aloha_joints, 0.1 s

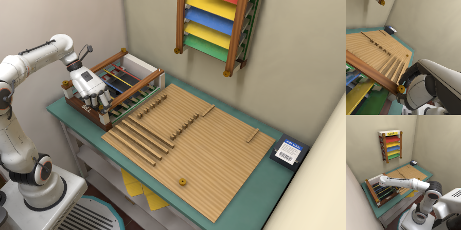R joints -14 -6 114 -72 114 85, 433 -51 149, -2 -5 -100, -25 -97 6, 26, tips 21 45 176, 34 92 178, 9 92 177, -14 61 79, -31 60 72. Torso joints 347. Base. Camera -260 -710 1034, 64 28 -72, 42 -91 2
[-0.244, -0.110, 1.998, -1.262, 1.993, 1.492, 0.19, 0.021, 0.045, 0.176, 0.034, 0.092, 0.178, 0.009, 0.092, 0.177, -0.014, 0.061, 0.079, -0.031, 0.060, 0.072, 0.347, 0.000, 0.000, 0.000]

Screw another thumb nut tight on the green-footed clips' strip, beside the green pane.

[-0.242, -0.125, 2.012, -1.261, 1.966, 1.476, 0.20, 0.021, 0.042, 0.176, 0.034, 0.091, 0.178, 0.009, 0.091, 0.177, -0.014, 0.059, 0.085, -0.030, 0.058, 0.077, 0.347, 0.000, 0.000, 0.000]
